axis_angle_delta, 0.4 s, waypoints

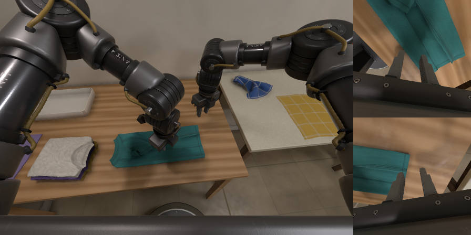R 560 -121 128, 0 0 -100, 52 -86 0, 31. L 391 40 139, 13 1 -99, 77 -63 9, 31. Base. Head 0 52. Camera 126 0 648, 61 0 -79, 0 -100 0

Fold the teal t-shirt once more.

right position: -0.3 1.5 -2.9; rotation: 0.00 0.00 -1.00 16.6
left position: 0.3 -8.8 -3.4; rotation: 0.16 -0.08 -0.98 27.9; gripper: 3.1
base: 0.0 0.0 0.0
head: -0.1 0.0
